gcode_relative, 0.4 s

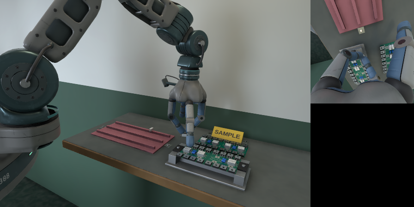R 594 209 84, 0 0 -100, 100 -9 0, 0, tips 0 -10 157, 116 0 145, 0 9 157, -116 0 145. Base. Camera 455 -417 341, 6 96 -27, 100 -6 3

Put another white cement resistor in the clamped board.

G91 G1 X49.6 Y-65.2 Z-1.8 A0.0 B-0.1 C-21.2 S0.0
